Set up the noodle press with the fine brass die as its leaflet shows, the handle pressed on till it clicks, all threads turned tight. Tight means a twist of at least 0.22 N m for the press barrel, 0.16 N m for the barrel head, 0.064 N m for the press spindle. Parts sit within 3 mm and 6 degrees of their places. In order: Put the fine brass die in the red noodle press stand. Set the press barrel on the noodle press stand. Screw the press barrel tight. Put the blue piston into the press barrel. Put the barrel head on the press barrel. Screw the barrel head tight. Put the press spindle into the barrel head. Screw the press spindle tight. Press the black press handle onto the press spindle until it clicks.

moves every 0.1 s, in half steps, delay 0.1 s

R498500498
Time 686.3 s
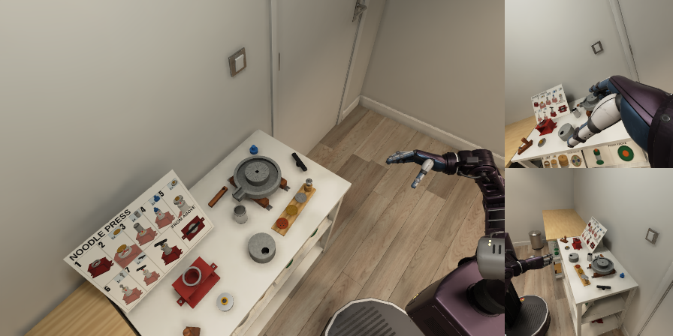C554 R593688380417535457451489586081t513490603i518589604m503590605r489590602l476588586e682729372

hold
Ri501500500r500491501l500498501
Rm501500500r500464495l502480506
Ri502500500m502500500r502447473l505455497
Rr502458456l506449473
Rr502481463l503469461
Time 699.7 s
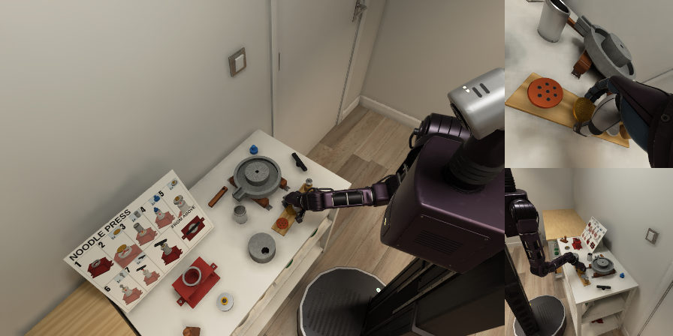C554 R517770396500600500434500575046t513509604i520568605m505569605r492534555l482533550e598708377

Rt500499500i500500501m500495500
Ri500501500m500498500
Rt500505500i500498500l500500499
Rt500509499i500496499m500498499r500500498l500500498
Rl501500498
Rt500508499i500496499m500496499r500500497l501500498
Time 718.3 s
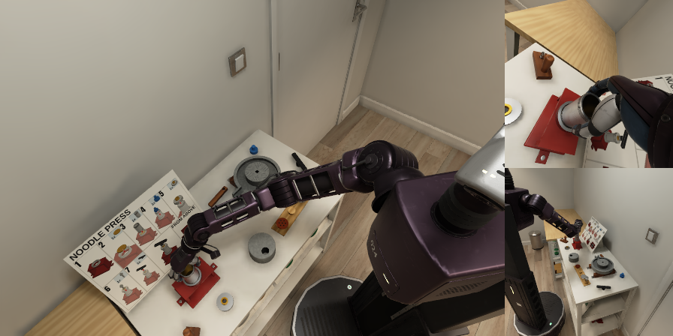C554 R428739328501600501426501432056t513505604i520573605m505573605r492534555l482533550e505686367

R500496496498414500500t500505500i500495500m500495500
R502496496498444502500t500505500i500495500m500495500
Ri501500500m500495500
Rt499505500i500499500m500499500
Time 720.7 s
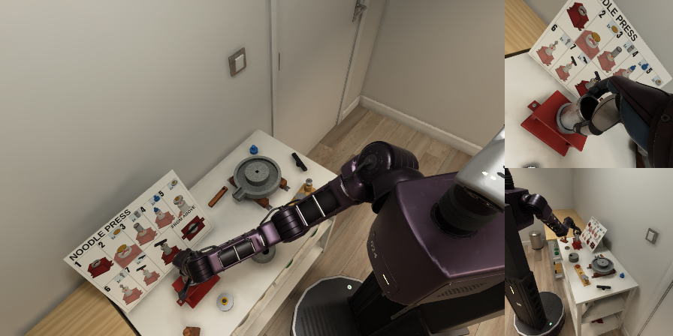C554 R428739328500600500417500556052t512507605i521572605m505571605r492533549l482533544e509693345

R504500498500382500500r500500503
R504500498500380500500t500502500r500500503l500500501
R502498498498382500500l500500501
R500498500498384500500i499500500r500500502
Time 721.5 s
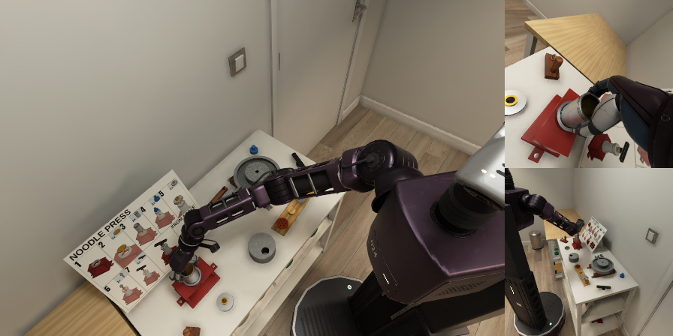C554 R428739328500600501438501421053t513506605i520572605m505572605r492533555l482533550e502683367

R502494496498440500500t500504500i499500500m500495500
Rt500504500i499500500m501500500
R504498498500492500500t500504500i500501500
Rt500506499i500496500m500496499l500500499
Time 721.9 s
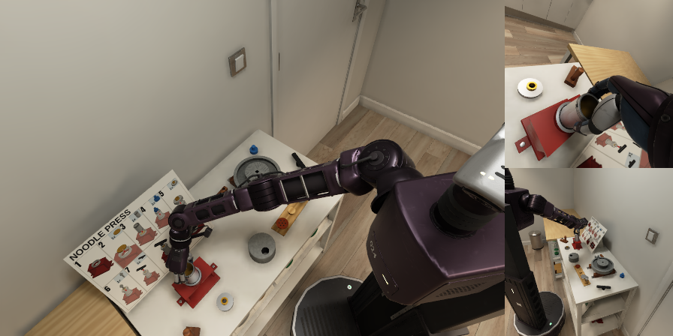C554 R428739328500600500475500403046t513510605i519569605m505567606r492533555l482533550e494675358

Rt501514498i500491499m500489498r500500498l500500498
Rt502522495i499487498m500485496
R502498498502512500500r500500497l500500498
R502498500502542500500t501525494i499488498m500486496l500500498
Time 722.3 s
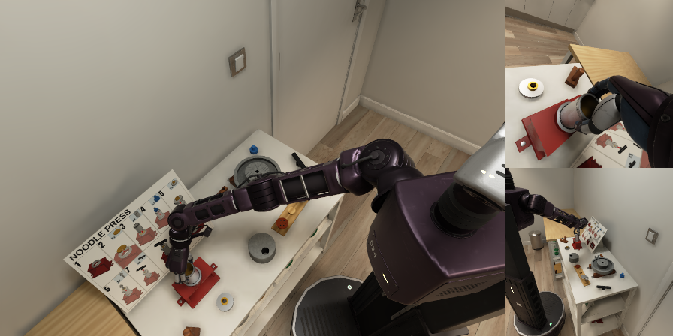C554 R428739328500600500476500403042t513512604i520567605m505566605r492533554l482533549e493674357

R504498500500568500500r500500498
R504498500500588500500r500500498l501500498
R504498498500600500500
R504498498500608502500t503524495r500500498l500501498
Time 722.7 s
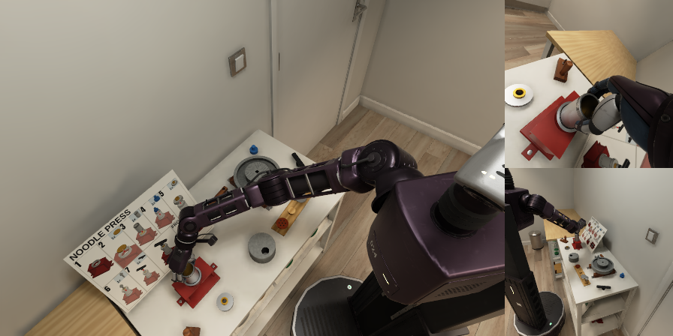C554 R428739328501600501442501419041t512512604i520567605m505566605r492533551l482533546e501682366

R502498498500614502500
R502498498500616502500r500501498l500500498e537550447
R502498498500616502500
R502498498500616500500
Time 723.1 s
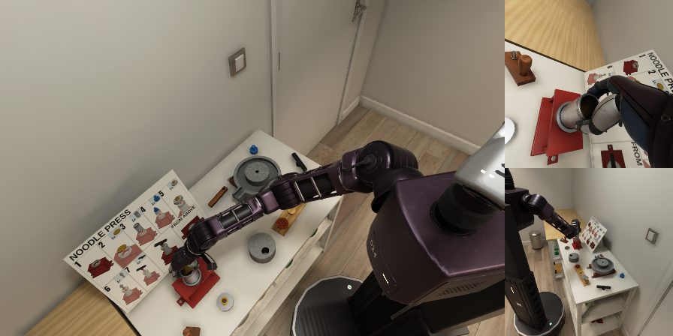C554 R428739328501600500402501478042t513512604i520566605m505566605r492534549l482534544e510690365

R502498498502618500500r499501499l500501499
R502498498502606500500t501513499i499494500m500493499l500501500
R500498498502582500500t500501500i500501500m500501500r500500501l500500501
R502498498502544500500t500498500i500503500m500502500r501499501l500499501
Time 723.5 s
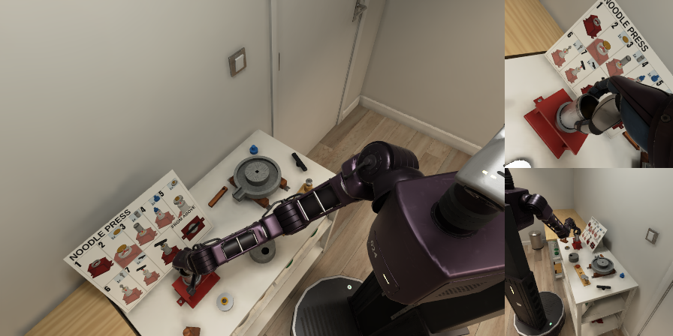C554 R428739328500600499414500551042t513511605i520566605m505566605r492535548l482534543e510694347

R502498498502502498500t501497500i500505500m500504500
R502498498502458498500t501493500i500508500m500508500r500500502l500500501
R502500498502418500500t501494500i500504500m500506500r499500503l500500503
R504500500500394500500t500497500m500503500r499499503
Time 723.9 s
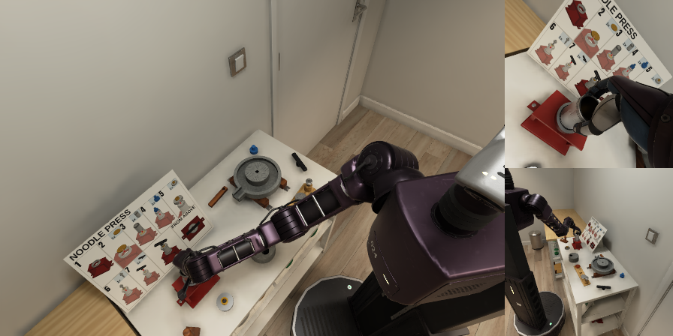C554 R428739328500600500418500558052t512507605i520572605m505571605r492534549l482533544e509693344

R504500500500384500500r500499503
R502498500500382500500t500501500r500500502l500500501
R502498498498382500500r500500502l500500501
R502498498498382500500t500501500l500500501
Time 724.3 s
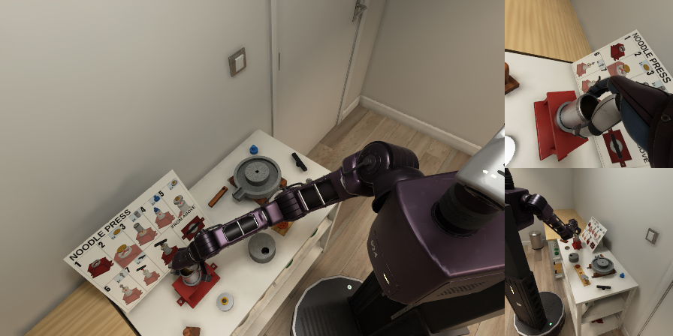C554 R428739328500600501402500479057t513504605i520573605m505574605r492533553l482533547e510691365

R500498500498386500500r500500502l500500501
R500498502498392500500t500504500i500494500m500495500l501499502
R498496500498402500500r500501501
R500496498498410500500t500504500i500495500m500495500
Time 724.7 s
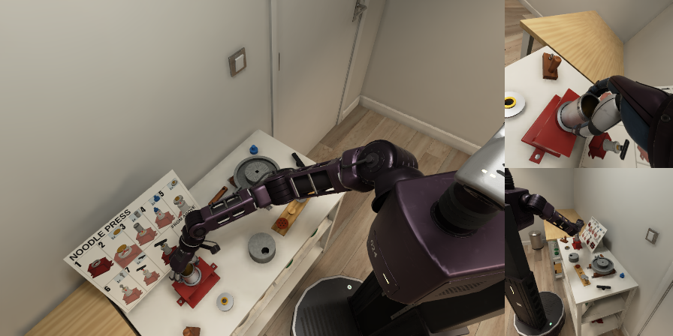C554 R428739328500600501435501424054t513505605i520572605m505573605r492533555l482533549e503683367

R502496496498434500500t500504500i499500500m500495500
R504496496500464500500t500504500m500495500
Rt500504500m500499500
Rt500504499i500497500m500498499
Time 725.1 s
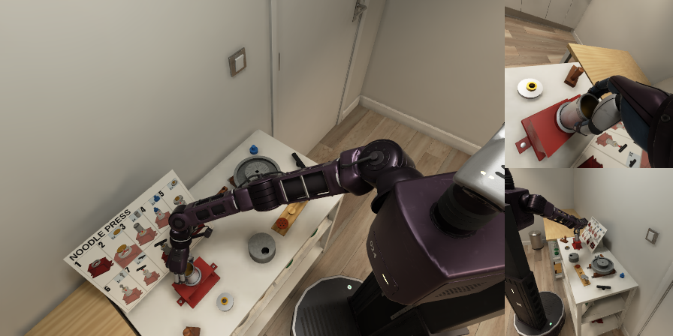C554 R428739328500600500475500403046t513510605i520569605m505567606r492534555l482532550e493674358

R502498500500500500500t500513498i500492499m500493498r500500498l500501499
R502498498t501521496i500488499m500487497l500500498
Rt501522496i499488499m500486497r500500497
R502498498500508500500t501524495i499487498m500485496l501500498
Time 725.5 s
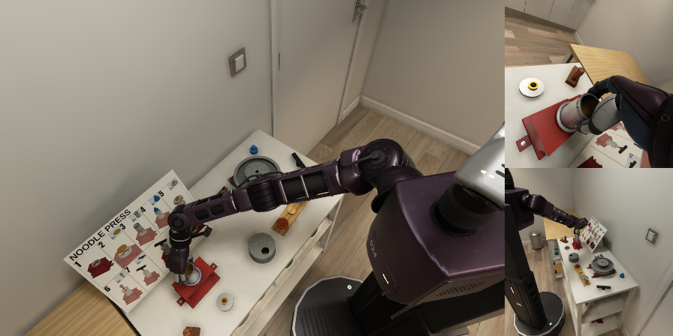C554 R428739328500600500476500403042t513512604i520567605m505567605r492534554l482533549e493674357

R502498500502536500500r500500498l501500498
R502498500502564500500r500500498
R504498500500584502500t502525494r500500498l500500498
R504498500498598502500
